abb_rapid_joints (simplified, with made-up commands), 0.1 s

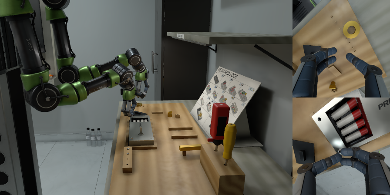R joints -37 1 102 22 -65 150, 423 90 55, 1 6 -100, -43 -90 -6, 0, tips 0 -7 130, 12 8 131, -12 4 130. L joints 7 -1 112 -26 -80 -140, 489 318 96, 0 1 -100, 66 75 0, 21, tips 0 20 145, 12 -19 146, -12 -19 146. Torso joints 719. Base. Camera 439 -1056 465, 5 96 -27, 100 -5 0
T_ROB_R: MoveAbsJ [-37.0,1.1,101.5,21.7,-64.5,149.9], v10, fine, tool0;
T_ROB_R: g_MoveTo 0.0;
T_ROB_R: Set_thumb [0.0,-7.4,129.9];
T_ROB_R: Set_index [11.5,7.6,131.1];
T_ROB_R: Set_middle [-11.5,4.1,130.2];
T_ROB_L: MoveAbsJ [6.6,-1.3,111.9,-26.4,-79.7,-140.1], v10, fine, tool0;
T_ROB_L: g_MoveTo 21.4;
T_ROB_L: Set_thumb [0.0,19.9,145.5];
T_ROB_L: Set_index [11.5,-18.7,146.3];
T_ROB_L: Set_middle [-11.5,-18.6,146.3];
Set_torso [718.6];
Set_base [0.0,0.0,0.0];

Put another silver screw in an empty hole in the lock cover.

T_ROB_R: MoveAbsJ [-37.0,1.3,101.8,21.6,-65.0,150.1], v20, fine, tool0;
T_ROB_R: Set_thumb [0.0,-8.4,129.9];
T_ROB_R: Set_index [11.5,6.6,131.1];
T_ROB_R: Set_middle [-11.5,3.7,129.8];
T_ROB_L: Set_thumb [0.0,20.2,145.6];
T_ROB_L: Set_index [11.5,-18.6,146.7];
T_ROB_L: Set_middle [-11.5,-18.5,146.7];
Set_base [0.0,0.1,0.0];
